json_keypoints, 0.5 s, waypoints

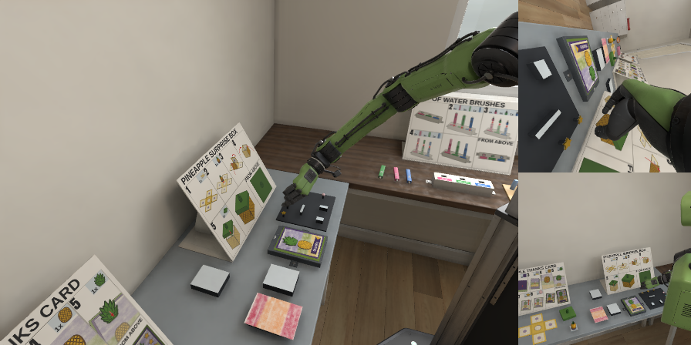R 286 -570 80, 55 -41 -73, 66 74 8, 17, tips 15 25 125, 15 69 126, 6 43 74, -10 40 66. Camera 745 150 728, -38 -76 -53, -89 45 -2
{"arm": {"points": [220.0, -520.7, 167.8, 273.8, -583.2, 78.7, 298.0, -556.0, 81.8], "thumb": [15.1, 24.6, 124.8], "index": [15.5, 68.8, 125.6], "middle": [6.4, 43.5, 74.2], "ring": [-9.9, 40.5, 65.8]}}

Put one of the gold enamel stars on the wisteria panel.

{"arm": {"points": [221.2, -521.2, 144.9, 275.0, -583.4, 55.7, 299.0, -556.5, 58.7], "thumb": [15.2, 24.7, 124.8], "index": [15.6, 68.3, 125.7], "middle": [6.1, 43.4, 74.7]}}
